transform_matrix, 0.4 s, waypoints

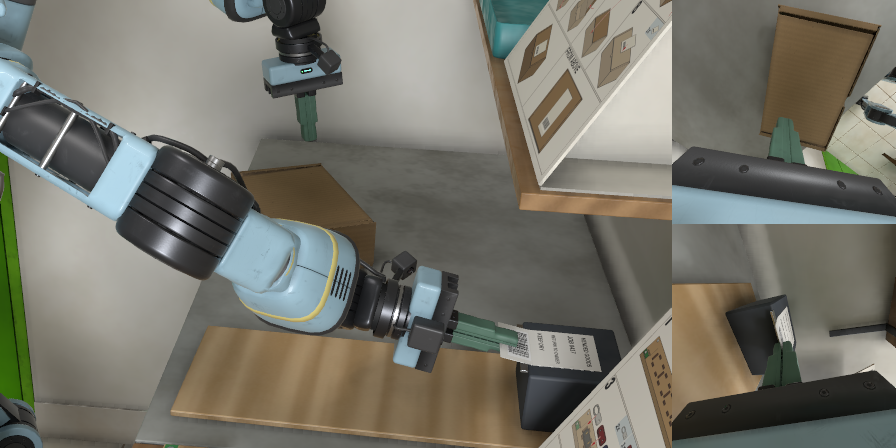R 624 -469 89, 87 -45 -19, 17 -9 98, 0. L 558 48 167, 14 -1 -99, -99 2 -14, 0. Base. Camera 78 -1292 694, 33 84 -43, 94 -35 4
right matrix: 0.456 0.173 0.873 0.624 0.890 -0.087 -0.448 -0.469 -0.001 0.981 -0.194 0.089; gripper: 0.000
left matrix: -0.019 -0.991 0.135 0.558 -1.000 0.018 -0.009 0.048 0.007 -0.135 -0.991 0.167; gripper: 0.000
base: 0.000 0.000 0.000

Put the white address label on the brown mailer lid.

right matrix: 0.449 0.193 0.873 0.595 0.894 -0.096 -0.439 -0.443 -0.001 0.977 -0.215 0.135; gripper: 0.003
left matrix: -0.019 -0.991 0.135 0.559 -1.000 0.018 -0.009 0.048 0.007 -0.135 -0.991 0.166
